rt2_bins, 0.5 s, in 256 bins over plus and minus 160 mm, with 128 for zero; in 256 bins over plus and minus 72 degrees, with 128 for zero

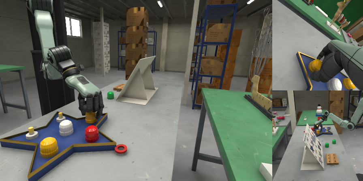R 615 219 59, 1 -1 -100, 71 70 0, 33, tips 19 20 149, 19 92 150, 8 52 90, -14 49 80. Base. Camera 1209 192 330, -90 34 -28, 35 94 3

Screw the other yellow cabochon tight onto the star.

0 128 128 128 128 129 204 182 128 128 128 128 128 128 128 128 128 128 128 128 128 128 128
